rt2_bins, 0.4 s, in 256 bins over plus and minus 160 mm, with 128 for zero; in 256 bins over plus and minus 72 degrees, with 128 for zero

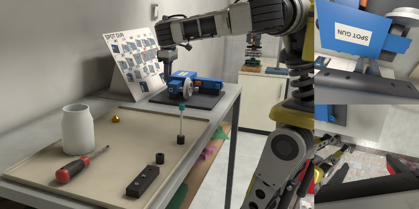R 330 -309 221, 0 0 -100, 71 -71 0, 110. L 528 49 82, 1 0 -100, -34 94 0, 15. Base. Camera -328 1050 391, 64 -70 -31, -74 -68 1

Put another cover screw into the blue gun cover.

0 128 128 128 128 128 128 0 127 129 150 128 128 128 220 128 128 128
